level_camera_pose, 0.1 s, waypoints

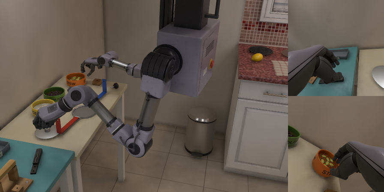R -356 843 1858, -40 90 17, -82 -43 38, 24, tips 15 27 124, 22 66 125, 5 66 125, -11 40 66, -27 38 60. L -408 760 1130, -31 93 18, 89 22 39, 23, tips 15 -28 124, 22 -66 126, 5 -66 125, -11 -40 66, -27 -38 59. Base. Camera 932, 1 48 88, 100 -2 0
R411711715460590517418457538024t500500500i500500500m500500500r500500500l500500500 L398690533469593518589522539023t500500500i500500500m500500500r500500500l500500500 B500500500

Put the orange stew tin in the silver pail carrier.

R407712714458589518418455534024 L388688541468592524595530511024t500499500m500501500
